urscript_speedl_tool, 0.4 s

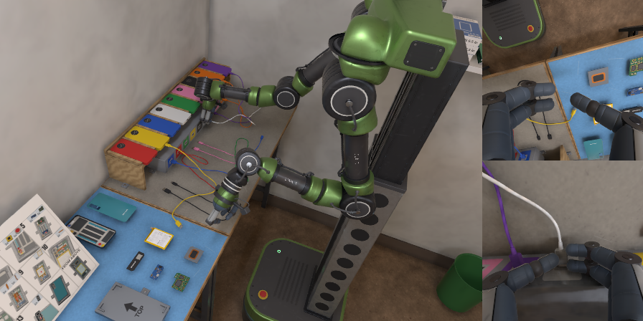R -57 1027 1365, -2 100 5, -36 4 -93, 8, tips 0 -13 128, 12 12 130, -12 12 130. L 21 941 726, -7 100 2, -66 -3 -75, 18, tips 0 18 129, 12 -17 131, -12 -17 131. Base. Camera 1063, 6 68 73, 100 -9 0

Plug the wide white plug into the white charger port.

speedl(in_tool([0.045, -0.001, 0.004, -0.04, -0.47, -0.29]), a=5) # right
rq_move(225) # right
set_thumb([0.000, -0.003, 0.000]) # right
set_index([0.000, 0.003, 0.000]) # right
set_middle([0.000, 0.003, 0.000]) # right
speedl(in_tool([0.001, 0.000, -0.001, 0.00, 0.00, 0.00]), a=5) # left
rq_move(218) # left
set_thumb([0.000, 0.000, 0.000]) # left
set_index([0.000, 0.000, 0.000]) # left
set_middle([0.000, 0.000, 0.000]) # left
set_base([0.000, 0.000, 0.000])
